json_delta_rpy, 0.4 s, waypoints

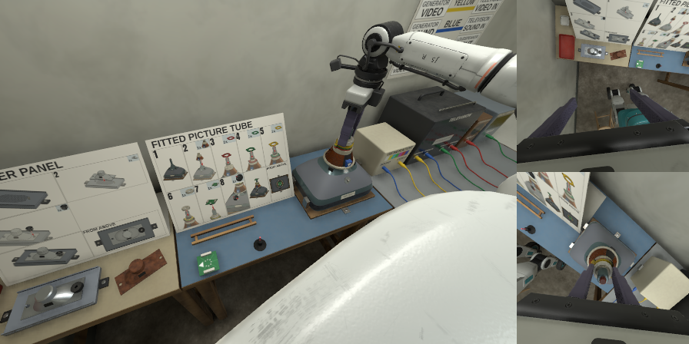R 400 -564 237, 0 0 -100, 27 -96 0, 43. L 364 242 545, 0 0 -100, 0 -100 0, 128. Base. Head -36 46. Camera 136 -47 621, 56 -40 -72, -58 -81 0

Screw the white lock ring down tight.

{"right": {"position": {"x": -0.2, "y": 0.2, "z": 1.2}, "rotation": {"roll": 0.1, "pitch": 0.0, "yaw": 0.0}, "grip": 0.46}, "left": {"position": {"x": -0.1, "y": -0.1, "z": 0.2}}, "head": {"pan": 0.1, "tilt": 0.0}}
